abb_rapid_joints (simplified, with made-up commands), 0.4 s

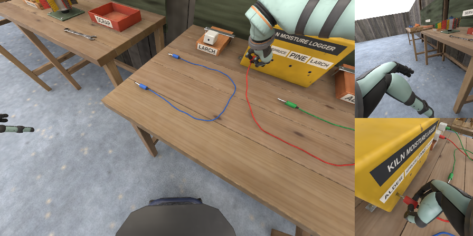R joints 124 62 -107 82 -125 102 -34, 683 -306 54, 58 5 -81, -47 -80 -38, 3, tips 16 27 90, 15 48 92, 6 37 53. L joints -65 86 74 144 62 -75 156, 427 431 51, 54 -21 -81, -39 -92 -3, 81, tips 13 10 103, 18 -89 104, 3 -89 105. Torso joints 100. Base. Camera 249 -2 357, 52 -3 -85, -3 -100 1
T_ROB_R: MoveAbsJ [124.0,62.3,-107.3,81.5,-124.8,101.5,-33.9], v10, fine, tool0;
T_ROB_R: g_MoveTo 3.4;
T_ROB_R: Set_thumb [15.8,26.9,89.9];
T_ROB_R: Set_index [15.3,48.5,91.8];
T_ROB_R: Set_middle [5.6,37.4,52.7];
T_ROB_L: MoveAbsJ [-64.9,85.8,74.2,144.3,61.7,-75.0,156.5], v10, fine, tool0;
T_ROB_L: g_MoveTo 80.6;
T_ROB_L: Set_thumb [12.7,10.3,103.3];
T_ROB_L: Set_index [17.8,-89.0,104.3];
T_ROB_L: Set_middle [3.4,-89.5,105.3];
Set_torso [99.8];
Set_base [0.0,0.0,0.0];

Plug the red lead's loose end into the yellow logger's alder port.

T_ROB_R: MoveAbsJ [123.2,61.5,-107.2,78.0,-124.2,100.6,-36.0], v40, fine, tool0;
T_ROB_R: g_MoveTo 0.0;
T_ROB_R: Set_thumb [19.1,54.7,70.4];
T_ROB_R: Set_index [22.3,22.9,68.3];
T_ROB_R: Set_middle [5.6,36.9,53.3];
T_ROB_L: MoveAbsJ [-64.9,86.0,74.1,144.2,61.8,-75.1,156.6], v10, fine, tool0;
